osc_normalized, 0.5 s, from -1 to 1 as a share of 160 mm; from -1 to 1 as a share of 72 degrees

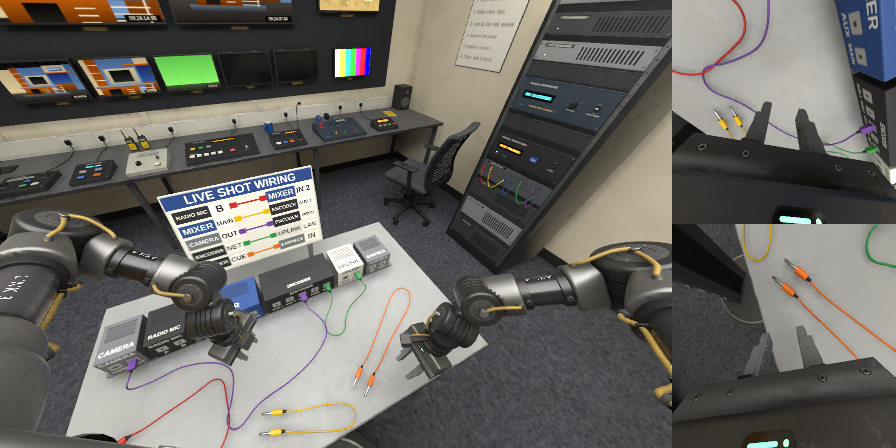R 342 -164 107, -16 34 -93, 90 44 0, 35. L 340 270 129, 7 -8 -99, 97 -25 9, 35. Base. Camera 134 9 799, 74 7 -67, 9 -100 0

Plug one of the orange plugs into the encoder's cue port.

[-0.067, 0.421, -0.203, 0.000, -0.001, 0.405, 0.36, -0.163, 0.134, 0.005, -0.053, 0.001, 0.096, 0.36, 0.000, 0.000, 0.000]
